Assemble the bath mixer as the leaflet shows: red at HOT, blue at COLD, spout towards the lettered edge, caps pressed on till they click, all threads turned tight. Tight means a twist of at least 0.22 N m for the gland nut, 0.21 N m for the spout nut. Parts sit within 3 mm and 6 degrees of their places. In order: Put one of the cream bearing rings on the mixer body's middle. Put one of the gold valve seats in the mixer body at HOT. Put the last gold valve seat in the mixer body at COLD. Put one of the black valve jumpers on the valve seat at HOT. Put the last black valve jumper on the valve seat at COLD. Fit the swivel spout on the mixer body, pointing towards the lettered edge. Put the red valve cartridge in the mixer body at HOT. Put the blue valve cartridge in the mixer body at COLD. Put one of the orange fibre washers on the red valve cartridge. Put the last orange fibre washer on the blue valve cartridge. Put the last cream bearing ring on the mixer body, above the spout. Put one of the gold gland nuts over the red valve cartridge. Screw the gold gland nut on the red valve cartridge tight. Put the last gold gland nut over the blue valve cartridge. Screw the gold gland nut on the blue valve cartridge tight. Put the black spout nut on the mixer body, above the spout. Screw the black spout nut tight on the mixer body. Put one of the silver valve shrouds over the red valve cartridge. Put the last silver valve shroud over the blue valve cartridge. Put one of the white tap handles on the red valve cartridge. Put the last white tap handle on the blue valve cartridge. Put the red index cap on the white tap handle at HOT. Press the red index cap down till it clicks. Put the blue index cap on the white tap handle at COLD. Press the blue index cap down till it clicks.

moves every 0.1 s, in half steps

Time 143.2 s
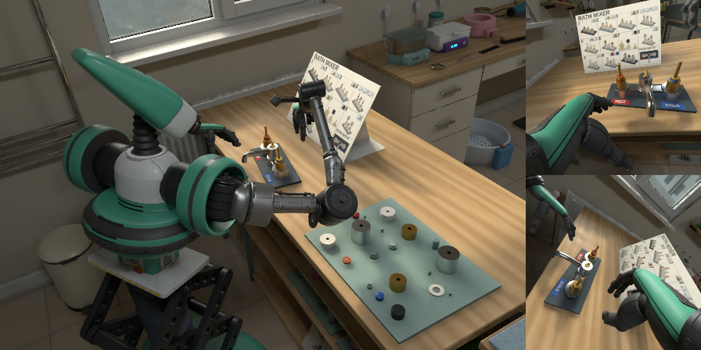C536 R513684556499600500487500599033t515523625i524571625m506571626r490540566l479539560e525686465 L445714589536589472429506429096t515512623i521394624m504394625r487393622l472396602e337710562

R533498494500500498500 L533498494 B492515500
R531500496 L531500496 B493514500
R531500496 L531500496 B493514500
R529500498 L529500498 B494513500
R522500499 L525500497 B494511500
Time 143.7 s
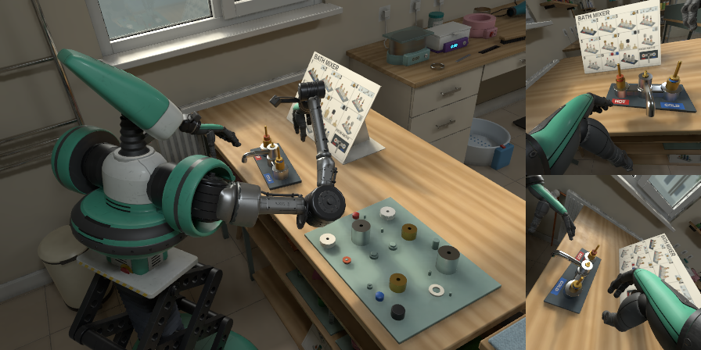C536 R513684556500600500487500599033t515523625i524571625m506571626r490540566l479539560e518686465 L445714588536589472429506429096t515512623i521394624m504394625r487393622l472396602e336712565

R521498497 L521498497 B495510500
R519500496 L519500496 B496508500
R514498498 L512498500 B497506500
R510500501 L510500499 B498504500
R506500499
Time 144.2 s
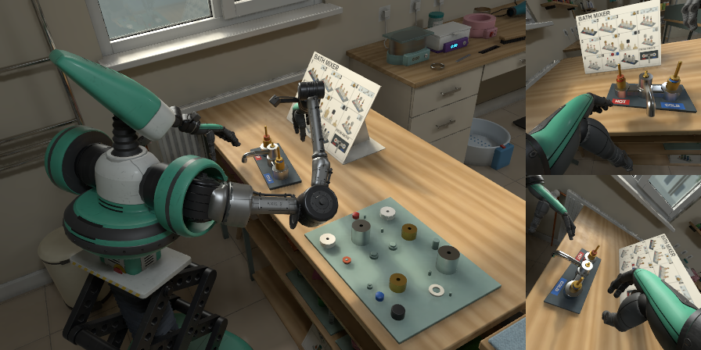C536 R513684556500600500487500599033t515523625i524571625m506571626r490540566l479539560e514685464 L445714589536589472430506429096t515512623i521394624m504394625r487393622l472396602e336712566

hold
hold
hold
hold
hold
Re508476483
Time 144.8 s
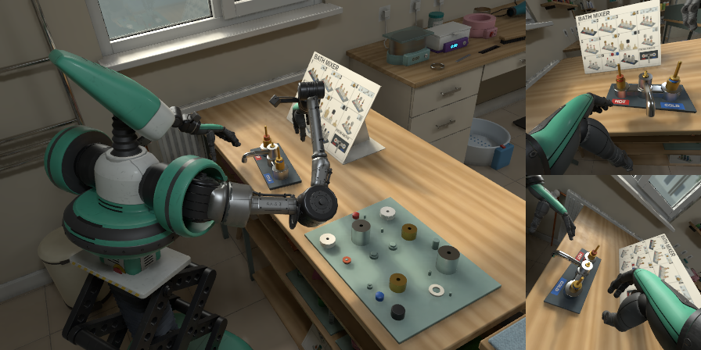C536 R513684556500600500487500599033t515523625i524571625m506571626r490540566l479539560e514685464 L445714588536589472430506429096t515512623i521394624m504394625r487393622l472396602e336712566

Re514456470
Re517444464
Re513446467
Re510450471
R498498500e506454473
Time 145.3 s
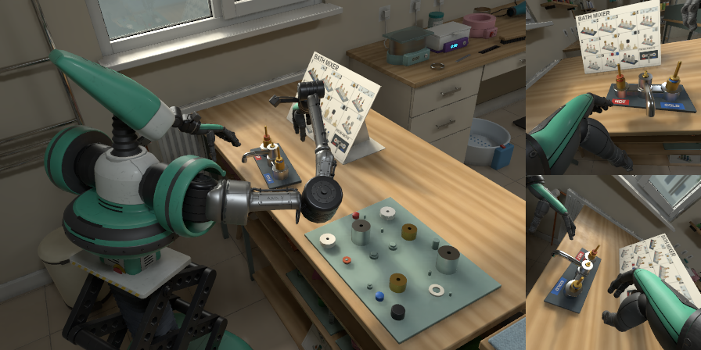C536 R513684556501600500487500599033t515523625i524571625m506571626r490540566l479539560e517673457 L445714588536589472430506429096t515512623i521394624m504394625r487393622l472396602e336712566

Re505456480
Re503454480
Re501458480
Re500462486
R500500500e498460486
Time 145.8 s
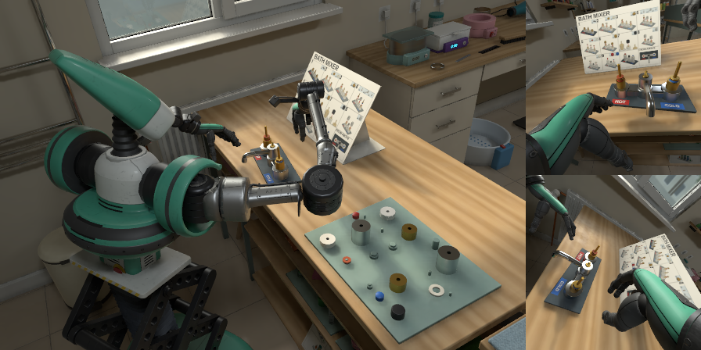C536 R513684556500600500488500599033t515523625i524571625m506571626r490540566l479539560e518662452 L445714588536589472430506429096t515512623i521394624m504394625r487393622l472396602e336712566

Re498462488
Re497464492
Re497470490
hold
R500498498
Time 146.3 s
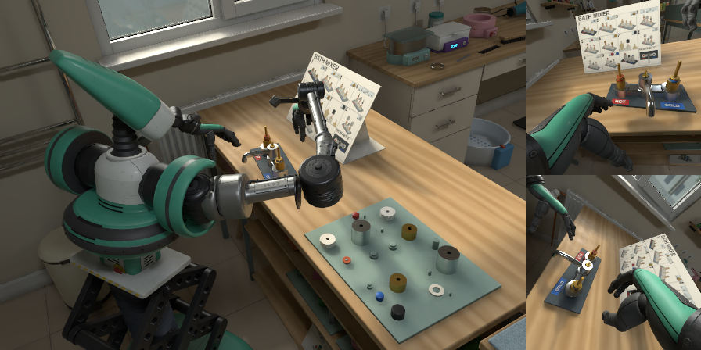C536 R513684556500600501488499599033t515523625i524571625m506571626r490540566l479539560e517654450 L445714588536589472430506429096t515512623i521394624m504394625r487393622l472396602e336712566

hold
hold
hold
R503506480
R508512457500502500500
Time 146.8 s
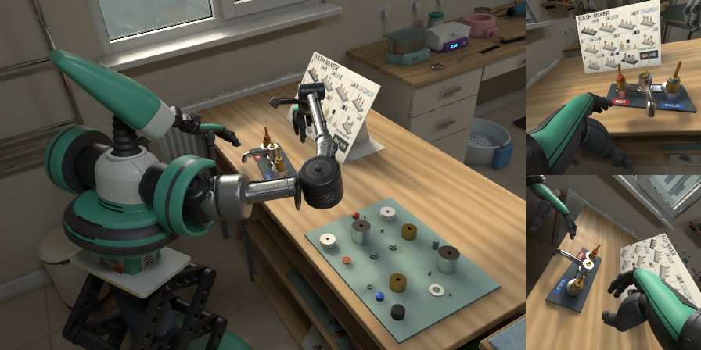C536 R514685554500600500488500599033t515523625i524571625m506571626r490540566l479539560e517655449 L445714589536589472430506429096t515512623i521394624m504394625r487393622l472396602e336712566

R516518429500506500500
R518520414500510502500
R522526398500512502500
R523528390498514500500
R524530386498516500500
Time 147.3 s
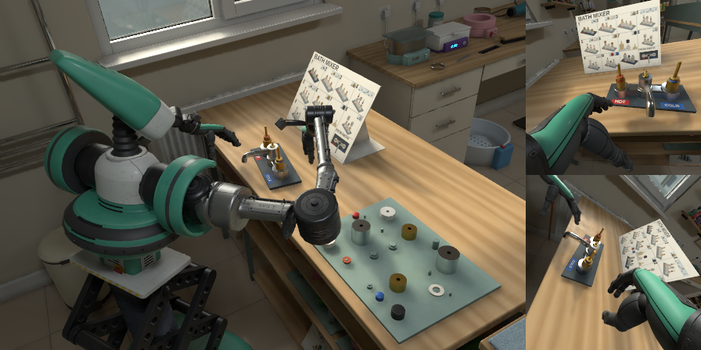C536 R519691530500600501497499600033t515523625i524571625m506571626r490540566l479539560e512661427 L445714588536589472430506429096t515512623i521394624m504394625r487393622l472396602e336712566

R524528386498516500500
R524530386498518502500e441530403
R524530386498518502500e432534410
R524530386498518500500e424534417
R524530386498518500500e419530426
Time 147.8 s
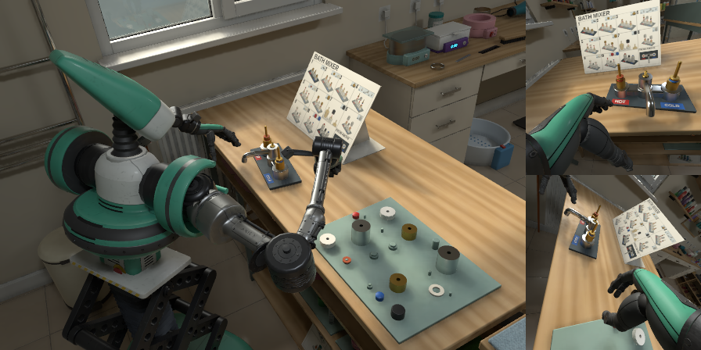C536 R524699502500600500513500599033t515523625i524571625m506571626r490540566l479539560e496669403 L445714588536589472430506429096t515512623i521394624m504394625r487393622l472396602e336712566

R524530386498518500500e414526432
R526530386498518500500e413524442
R525528388500518500500e415522454
R523532388498516502500e417524460
R523534392498514500500
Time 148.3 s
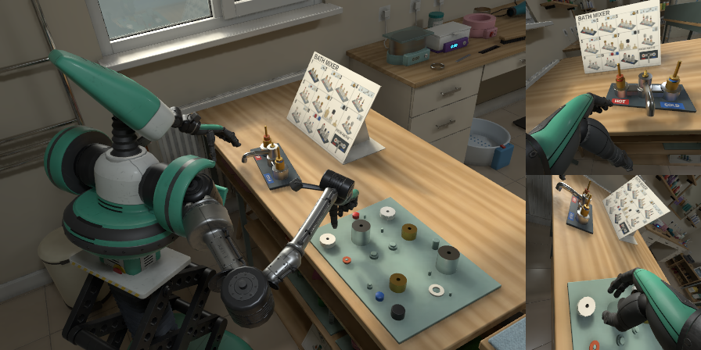C536 R530707473500600500528500596033t515523625i524571625m506571626r490540566l479539560e474675389 L445714588536589472430506429096t515512623i521394624m504394625r487393622l472396602e336712566

R524538398498512500500
R517544420500510500500
R512548445500506500500
R506544473
R503538490498502500500e490508499
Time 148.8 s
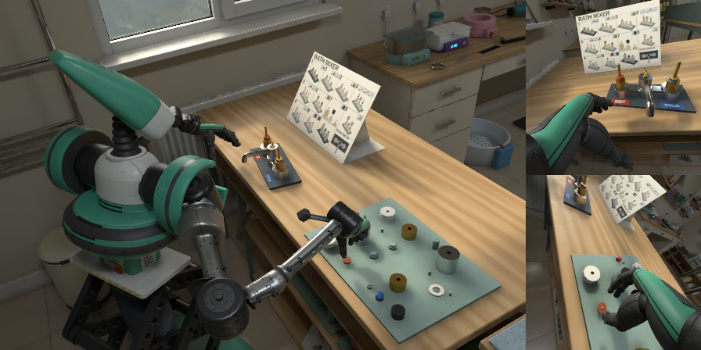C536 R533718458500600500533500594033t515523625i524571625m506571626r490540566l479539560e461678385 L445714588536589472430506429096t515512623i521394624m504394625r487393622l472396602e336712566

R500522498
R500508500
hold
hold
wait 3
R500500502
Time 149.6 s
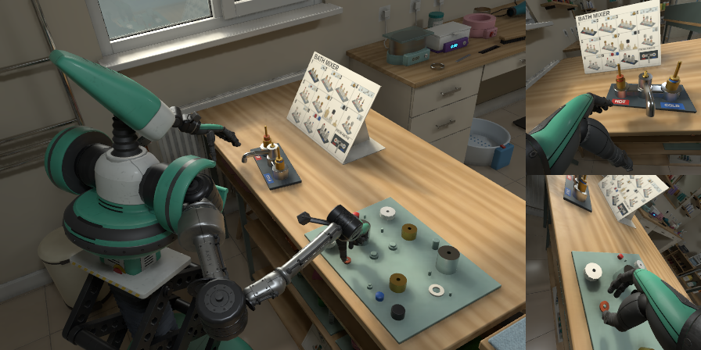C536 R534720458500600500534500594033t515523625i524571625m506571626r490540566l479539560e461679385 L445714588536589472430506429096t515512623i521394624m504394625r487393622l472396602e336712566

hold
hold
hold
R502506498
R503516496
R503526496
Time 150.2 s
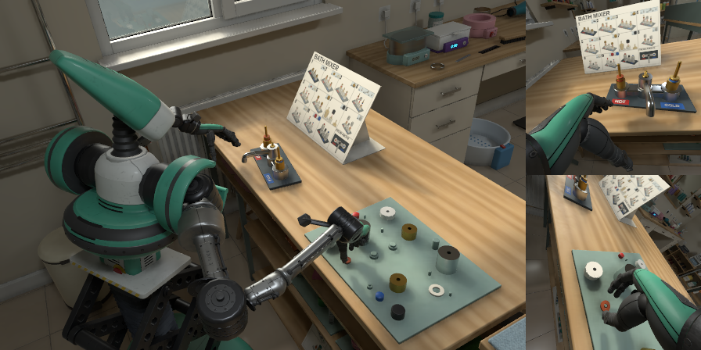C536 R534722458500600500534500594033t515523625i524571625m506571626r490540566l479539560e461679385 L445714588536589472430506429096t515512623i521394624m504394625r487393622l472396602e336712566

R502532498t500504500i500497500m500497500
R500526500t500506500i500495500m500494500
R500518500t500506500i500494500
Rt500506500i500494500m500494500
R500502500500502500500t500505500i500494500m500494500
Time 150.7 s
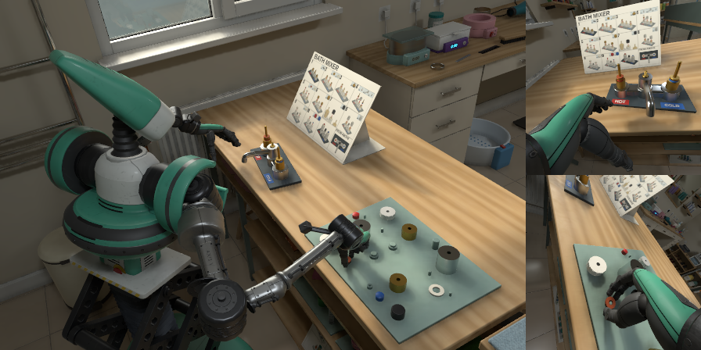C536 R534727458500600500534500594019t515529625i524564626m506563626r490540566l479539560e461679385 L445714588536589472430506429096t515512623i521394624m504394625r487393622l472396602e336712566

Rt500500499i500494500m500494500
R500500500500500500500i500494500m500499500
Ri500494500
R498500500t500503500i499499500m500498499
Rt500508499i499498499m500495499r500500499l500500499
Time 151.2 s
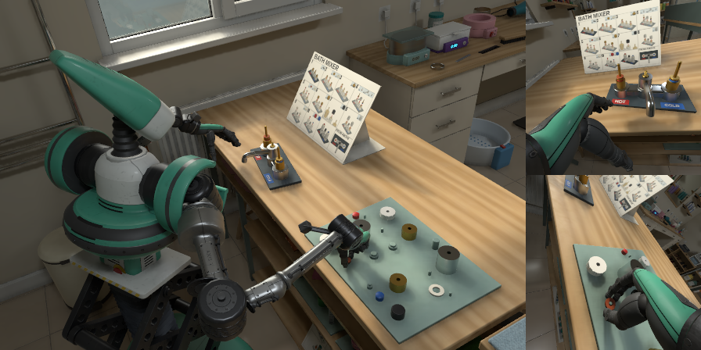C536 R534727458500600500534500594017t515528625i524559626m506561626r490540566l479539560e461679385 L445714588536589472430506429096t515512623i521394624m504394625r487393622l472396602e336712566

Rt501509498m500495498r500500497l501500497
Rt501507499m500497499
R500500500500498500500t501507498m500496498r500500497l501500497
Ri499497498r500500497l500500498
Rt500507498r500500497l500500498
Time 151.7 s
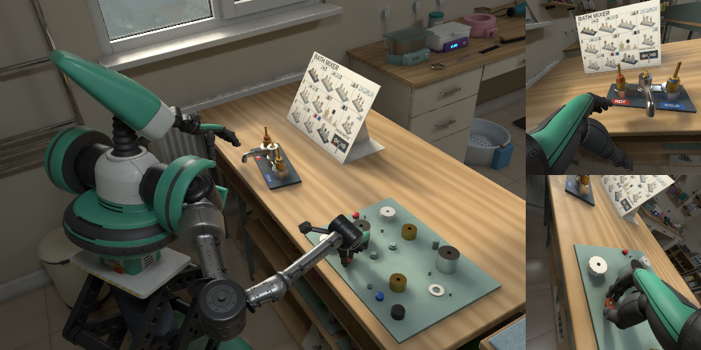C536 R534727458500600500533500594015t516529624i524559625m506560626r490540562l479539555e461679385 L445714588536589472430506429096t515512623i521394624m504394625r487393622l472396602e336712566

Ri499497499r500500497l500501498
R500492500r500501498
R500480500r500501498l500501499e502506502
R497466508t500508498l500501499
R494456517r499501498l500501499
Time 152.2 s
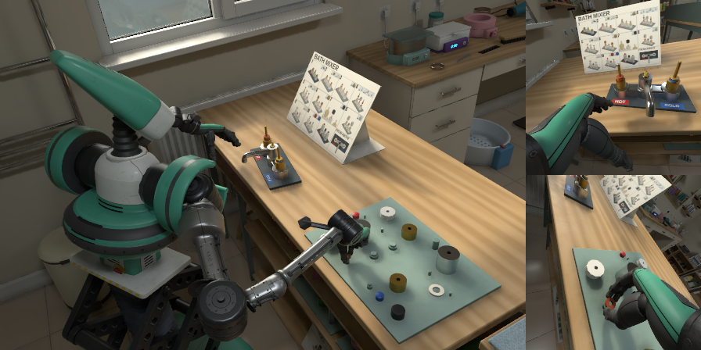C536 R534723459500600500534500594015t515529624i523559625m506560626r490541559l479541553e461680385 L445714588536589472430506429096t515512623i521394624m504394625r487393622l472396602e336712566

R485454538500498500500
R477454562500496500500l500500499
R469458583i500496499m500495498r500501499
R463464596500496502500e554490515
R460468602502494502500
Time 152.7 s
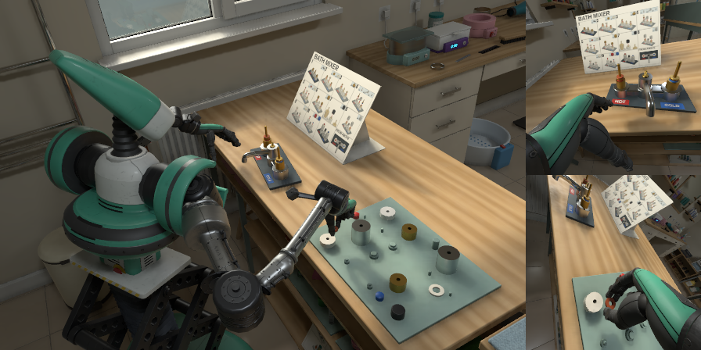C536 R527712477500600499531501595015t515529624i524559626m506560626r490542557l478541552e470676387 L445714588536589472430506429096t515512623i521394624m504394625r487393622l472396602e336712566

R460468604502492500500t500509498
R458468603500492500500
R458468603500494500500r500501499l500501499
R460468604502494500500e583480556
R460470604502492500500e584482566
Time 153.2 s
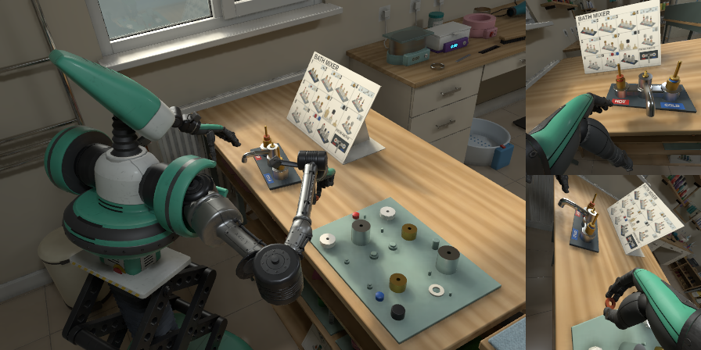C536 R517704503500600499525501597015t515529624i524559626m506560626r490543556l478542551e489671397 L445714588536589472430506429096t515512623i521394624m504394625r487393622l472396602e336712566

R460468604502492500500
R460468604502492500500
R460468604502492500500
R460470602500492500500
R460470602500494500500
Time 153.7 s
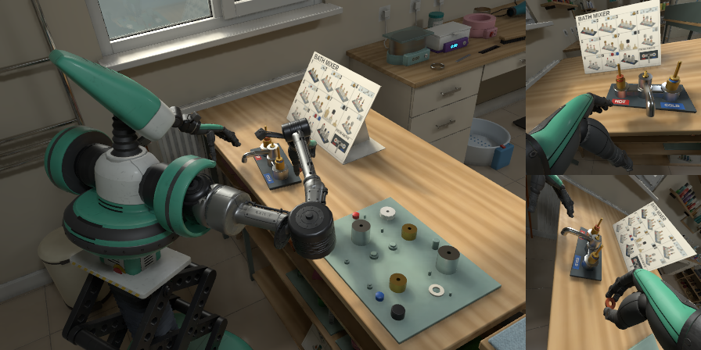C536 R507696529500600499518501598015t515529624i524559626m506560626r490543556l478542551e509663419 L445714588536589472430506429096t515512623i521394624m504394625r487393622l472396602e336712566

R460470602502494500500
R460470604502494498500e536464610
R460468604502494498500e525462610
R462472600
R463484592502496500500
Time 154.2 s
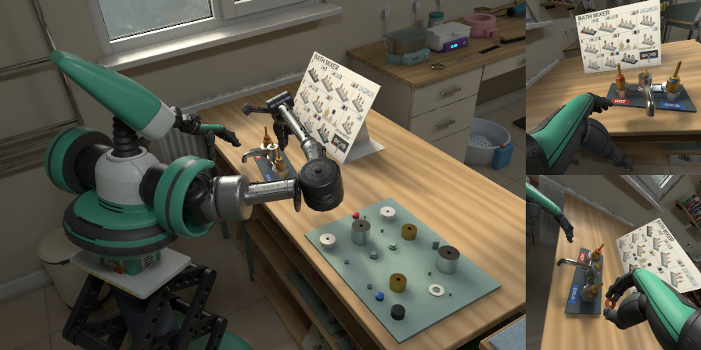C536 R497689555500600499514501599015t515529624i524559626m506560626r490543556l478542551e517655447 L445714588536589472430506429096t515512623i521394624m504394625r487393622l472396602e336713566

R472498575502496500500
R479516552
R490528529
R495532509
R500524500
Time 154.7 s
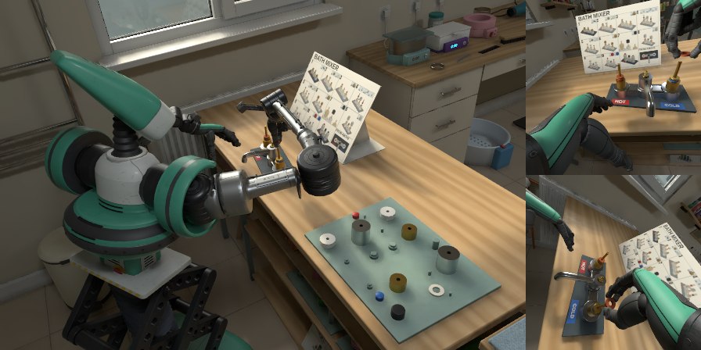C536 R493694564500600500512500599015t515529624i524559626m506560626r490543556l478542551e517654460 L445714588536589472430506429096t515512623i521394624m504394625r487393622l472396602e336713566

hold
hold
hold
R502502502
R503504506
R503506506
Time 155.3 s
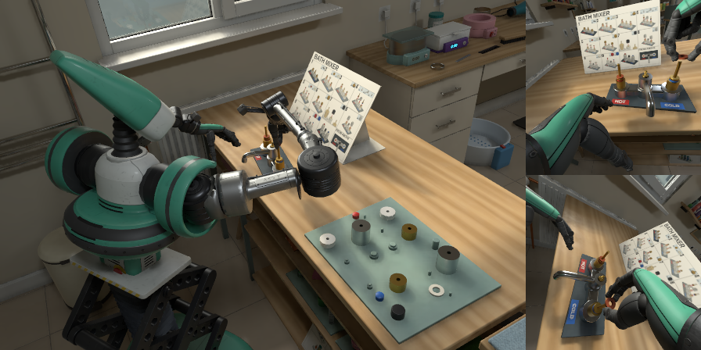C536 R494696565500600500513500599015t515529624i524559626m506560626r490543556l478542551e517655460 L445714588536589472430506429096t515512623i521394624m504394625r487393622l472396602e336713566

R502504502
hold
hold
hold
R500502500
R500504500
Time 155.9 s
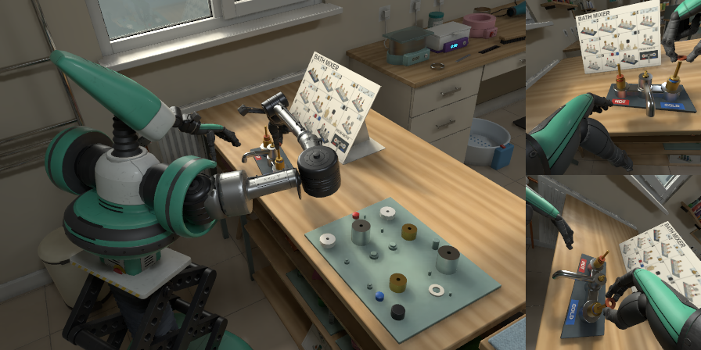C536 R494697565500600500512500599015t515529624i524559626m506560626r490543556l478542551e517655460 L445714588536589472430506429096t515512623i521394624m504394625r487393622l472396602e336713566

R500506500
R500508500
R500512500
R500512498
R500508498
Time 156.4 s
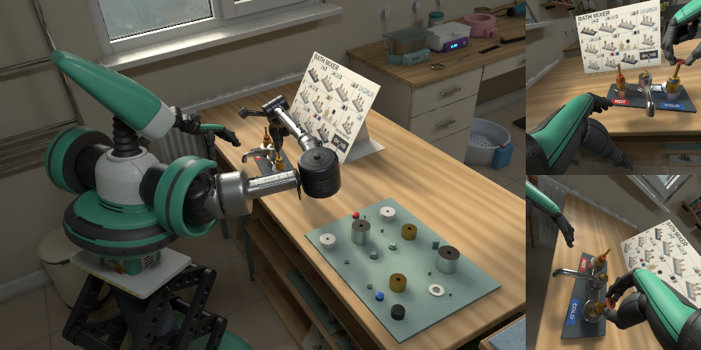C536 R494699565500600500512500599015t515529624i524559626m506560626r490543556l478542551e517656460 L445714588536589472430506429096t515512623i521394624m504394625r487393622l472396602e336713566

hold
hold
hold
R498510500
R498520500
R500530500
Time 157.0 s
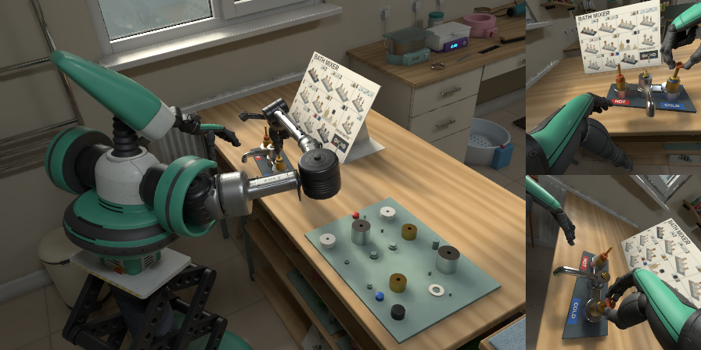C536 R494702565500600500513500599015t515529624i524559626m506560626r490543556l478542551e517656460 L445714588536589472430506429096t515512623i521394624m504394625r487393622l472396602e336713566

R500532500
R500534498e500506498
R500532498e500504498
R498522500e500502500
R498516500t501507498i499498499
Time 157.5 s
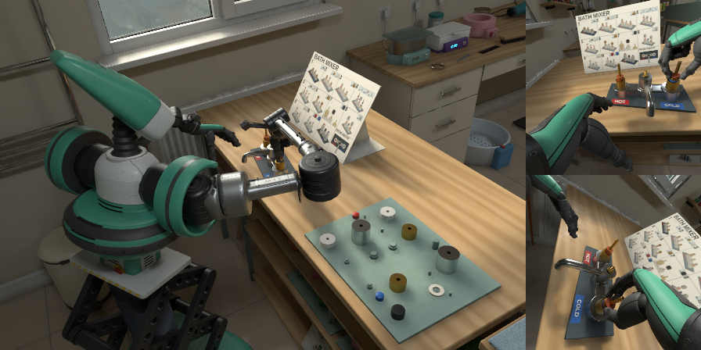C536 R494709565500600500513500599015t515529624i524559626m506560626r490543556l478542551e517658460 L445714588536589472430506429096t515512623i521394624m504394625r487393622l472396602e336712566

R500506500t500502500i500499500m500498500
R500502498500502500500t500499500i500501500m500501500
R500500498t500499500i500501500m500502500
Rt500498500i500502500m500502500
Rt500498500i500503500m500503500
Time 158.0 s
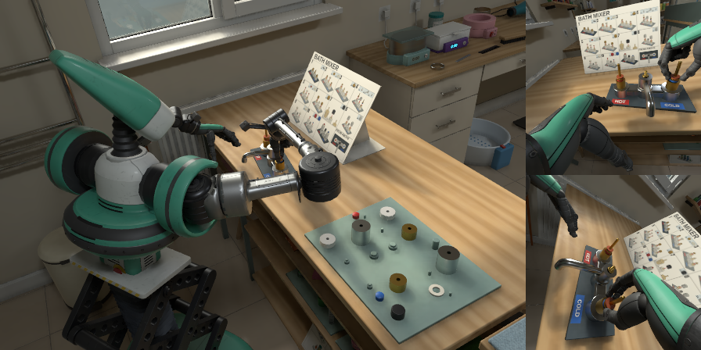C536 R494710565500600500513500599020t515527625i524561626m506562626r490543556l478542551e517658460 L445714588536589472430506429096t515512623i521394624m504394625r487393622l472396602e336712566

Rt500495500i500507500m500507500r500499501l500499501
Rt500494500i500510500m500508500r500499502l500500503
Rt500497500r500499503l500499504
R500496500r500498507l501498506
R500482500t500501500
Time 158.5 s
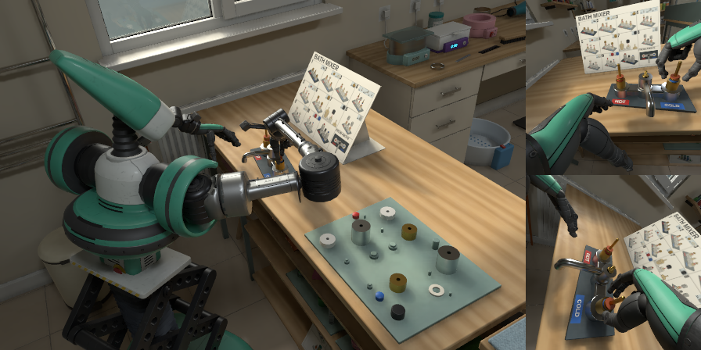C536 R494710565500600500513500599033t515522625i524571626m506571626r490541562l478540557e517658460 L445714588536589472430506429096t515512623i521394624m504394625r487393622l472396602e336712566

R500462500r500500503l501500502
R500444500r500500502l500500502
R500434500r500500502
R500436502
R500444502l501499501
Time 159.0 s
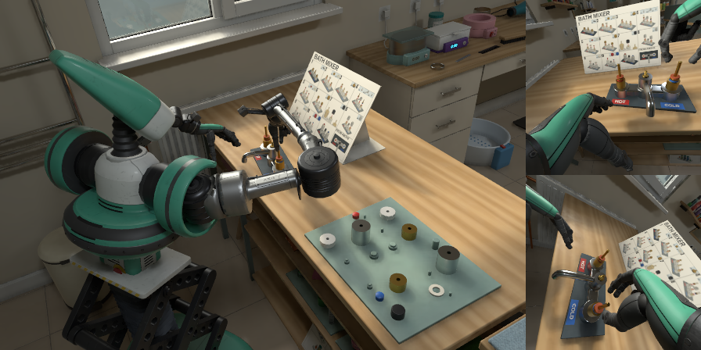C536 R494696565500600500513500599033t515523625i524571626m506571626r490541566l478539559e517655460 L445714588536589472430506429096t515512623i521394624m504394625r487393622l472396602e336712566

R500466500
hold
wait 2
Rt500499500i500502500m500499499
Rt499492502i498510502m499490493
Rt499479501i496522501m499478477
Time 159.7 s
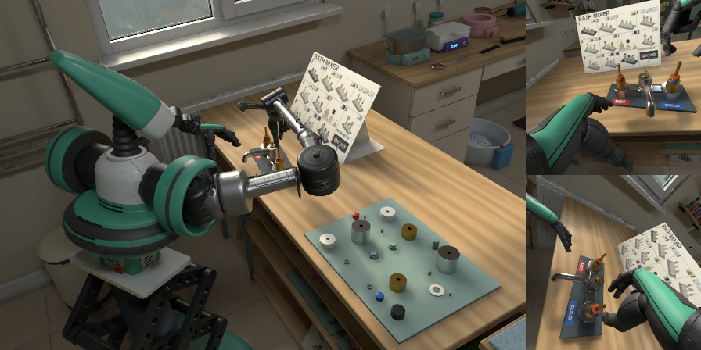C536 R494693565500600500513500599038t515518626i523578627m506564621r490541566l479539560e517654460 L445714588536589472430506429096t515512623i521394624m504394625r487393622l472396602e336712566

Rt500471499i495528499m499475459
Rt501474497i495523497m499484462
Ri496514497m501495474
Rt500493498i495505498
Ri497502499m501500495
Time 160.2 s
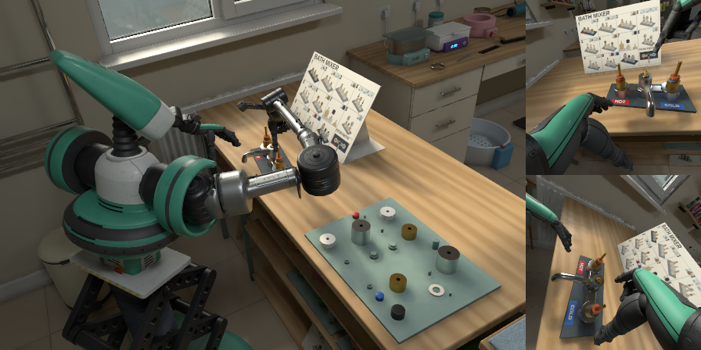C536 R494693565500600500513500599071t515489623i516605624m506544576r490541566l479539560e517654460 L445714588536589472430506429096t515512623i521394624m504394625r487393622l472396602e336712566

hold
R505500491t500509501i500495501
R518502474500504500500t500515502i500489502e502500468
R533506450500506500500t500515498i500489501e501506446
R546510432500510500500t500513492i500488496e500514425
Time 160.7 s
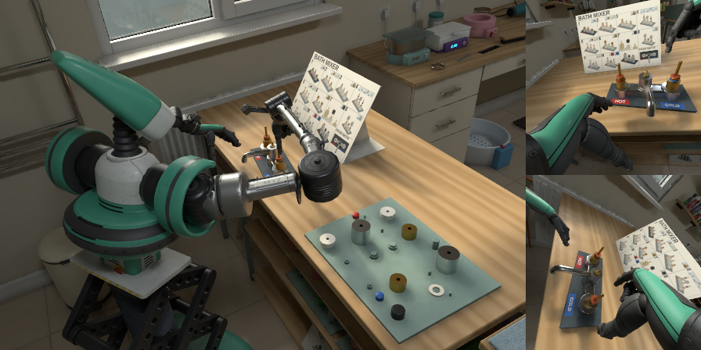C536 R498694559500600500516500599050t515504623i515594625m507543575r490541566l479539560e517655455 L445714589536589472430506429096t515512623i521394624m504394625r487393622l472396602e336713566

R556512417500512500500t500512485i500488490e494518408
R563516408498516500500t500510485i500487484
R566514402498518500500t500505491i500491486
R566516400498520500500t500503496i500497493
R568516400500522500500t500501500i500500501l500500499
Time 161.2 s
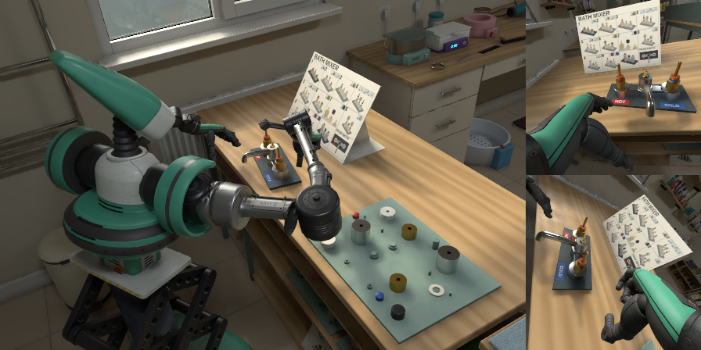C536 R514698535500600500531500595030t516516608i516578608m507543575r490541566l479539560e513661430 L445714588536589472430506429096t515512623i521394624m504394625r487393622l472396602e336712566

R568516400498524500500t500505499i500497501m500500497r500500498l500501498
R568516400498524500500t500501500i500499499m500500499r500499500l500501500
R566516400498524500500t501502499i501497497m500500499r500500499l500500499
R568516400498526500500t500498499i500501498m500500502r500500501l500500501
R568516400498526500500r500500501
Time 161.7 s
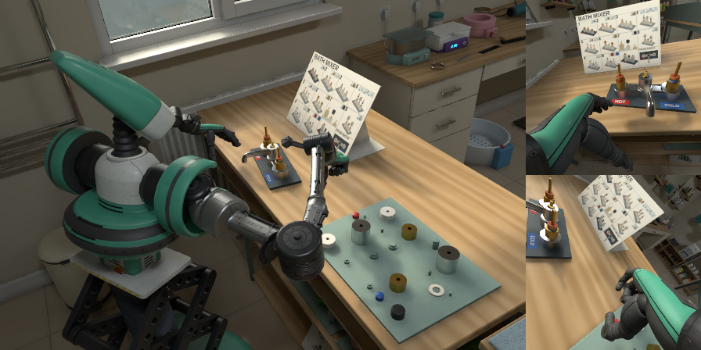C536 R531702510500600500550500586027t516518607i516576607m507543574r490540565l479539559e501667409 L445714588536589472430506429096t515512623i521394624m504394625r487393622l472396602e336713566

R568516400498526500500t500498500e449522445
R568516402500528500500
R566514402500528500500
R568518400498528500500
R568516400498526498500e458516470
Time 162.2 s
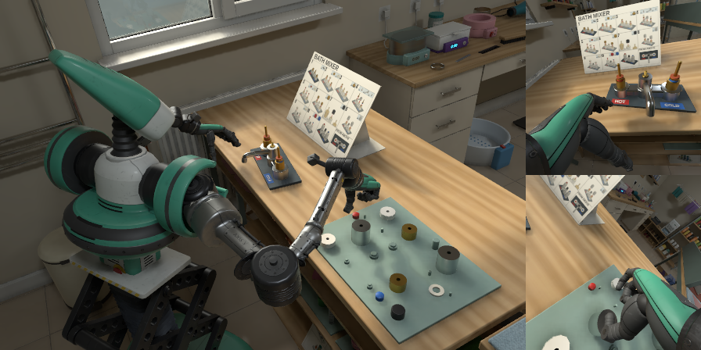C536 R548706485499600500569500572029t516516607i516577607m507543575r490540566l479539560e488670397 L445714588536589472430506429096t515512623i521394624m504394625r487393622l472396602e336712566

R568516400498526498500
R568516400500526500500
R568514400500526500500
R566514400500524500500e481508489
R566516400498524498500e489508494
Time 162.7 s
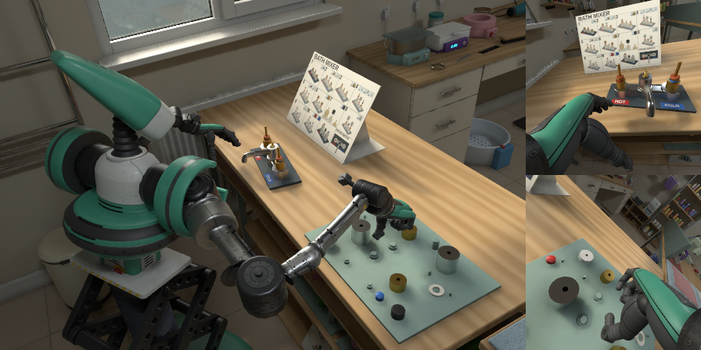C536 R565710460499600501583500556029t516516607i516577607m507543575r490540566l479539560e481673392 L445714588536589472430506429096t515512623i521394624m504394625r487393622l472396602e336712566

R568516402498522498500e494506497
R568518400498522500500e500500500
R566518402500520500500e504502503
R564522404498518498500e507504505
R556530417498514498500
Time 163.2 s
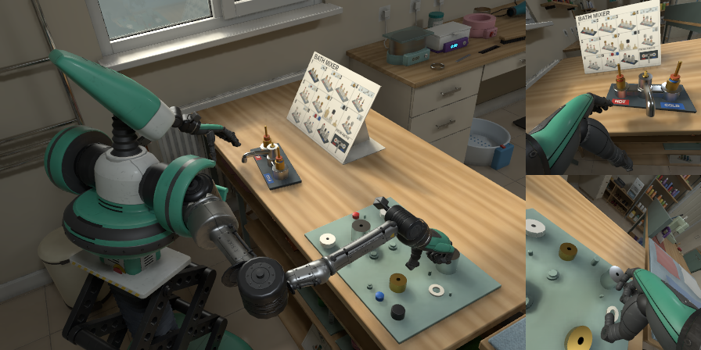C536 R581716435499600500591500541029t516516607i516577607m507543575r490540566l479539560e481674392 L445714588536589472430506429096t515512623i521394624m504394625r487393622l472396602e336712566

R543538439498510498500
R527542465500506498500
R510540483
R503530494
hold
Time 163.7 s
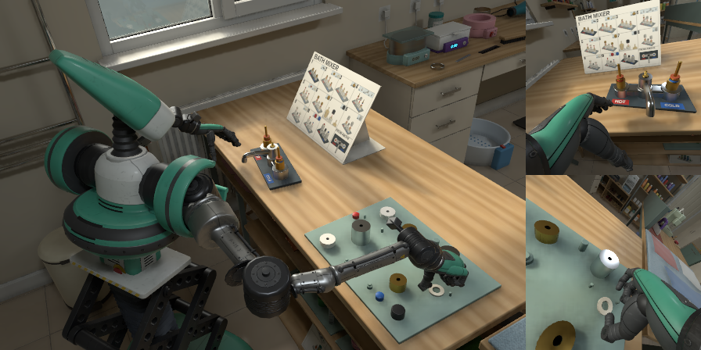C536 R586725429500600500593500537029t516516607i516577607m507543575r490540566l479539560e483675394 L445714588536589472430506429096t515512623i521394624m504394625r487393622l472396602e336712566

R500504502
hold
hold
R496506497
R494516497
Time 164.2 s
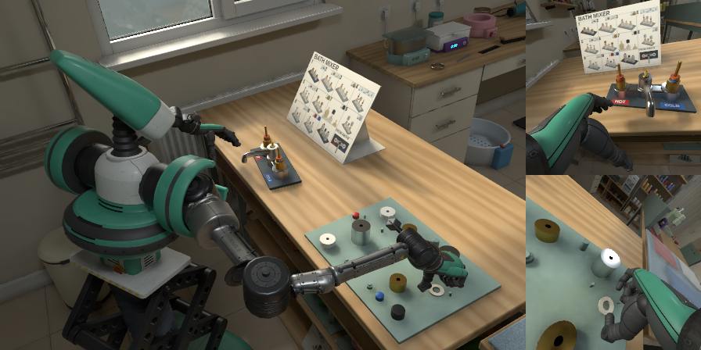C536 R585726429500600500593500537029t516516607i516577607m507543575r490540566l479539560e483675394 L445714588536589472430506429096t515512623i521394624m504394625r487393622l472396602e336712566

R494528497
R498534500
R500530500
R500518502
R500506500
